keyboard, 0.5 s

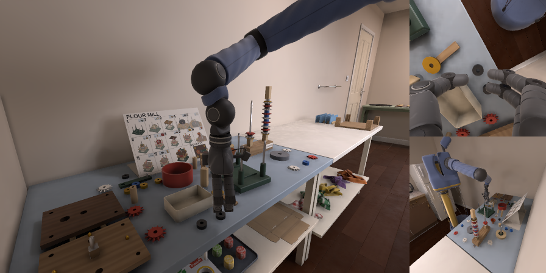R 41 327 480, 1 100 0, 7 0 -100, 34, tips 0 -29 159, 15 27 160, -15 27 160. Base. Camera 376, 0 25 97, 100 1 0

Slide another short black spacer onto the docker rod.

> a1 f9 s1 x1
